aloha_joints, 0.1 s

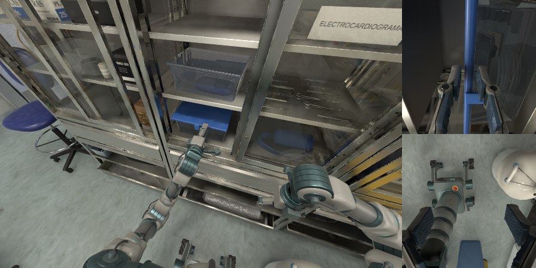R joints 95 46 -56 130 -68 115 -91, 338 -179 1037, 0 1 -100, 0 -100 -1, 96. L joints 37 8 -21 124 -12 -66 -68, 620 140 1070, 100 -4 -1, -1 1 -100, 22. Torso joints 272. Base. Head 16 47. Camera 131 20 1575, 65 19 -73, 27 -96 0
[0.654, 0.133, -0.358, 2.159, -0.215, -1.147, -1.186, 0.23, 1.666, 0.798, -0.984, 2.264, -1.182, 2.006, -1.589, 1.00, 0.272, 0.000, 0.000, 0.000, 0.278, 0.819]

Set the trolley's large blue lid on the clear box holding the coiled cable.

[0.651, 0.133, -0.359, 2.166, -0.217, -1.152, -1.186, 0.23, 1.666, 0.798, -0.984, 2.264, -1.183, 2.006, -1.589, 1.00, 0.272, 0.000, 0.000, 0.000, 0.278, 0.819]
